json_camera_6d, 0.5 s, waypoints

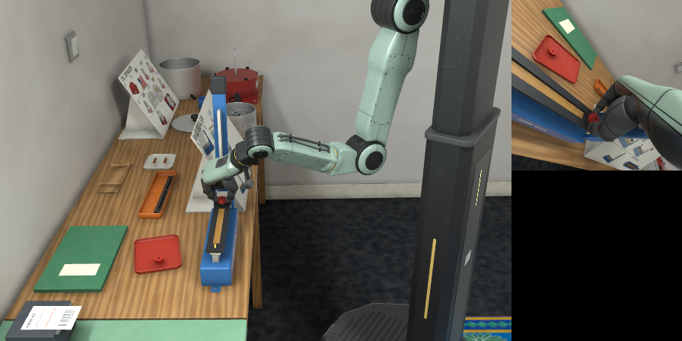R -99 79 1637, 7 65 75, -98 -10 18, 8, tips 17 37 149, 21 75 150, 8 54 76, -13 52 68. Base. Camera 941, -4 -89 -46
{"arm": {"position": [-0.099, 0.079, 1.637], "rotation": [-0.194, 0.751, -0.631, -0.978, -0.100, 0.182], "gripper": 0.008, "thumb": [0.017, 0.037, 0.149], "index": [0.021, 0.075, 0.150], "middle": [0.008, 0.054, 0.076], "ring": [-0.013, 0.052, 0.068]}, "base": [0.000, 0.000, 0.000]}

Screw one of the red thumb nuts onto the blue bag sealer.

{"arm": {"position": [-0.100, 0.080, 1.638], "rotation": [-0.598, 0.670, -0.440, -0.763, -0.307, 0.569], "gripper": 0.000, "thumb": [0.022, 0.057, 0.143], "index": [0.024, 0.056, 0.144], "middle": [0.008, 0.054, 0.075], "ring": [-0.013, 0.052, 0.068]}, "base": [0.000, 0.000, 0.000]}
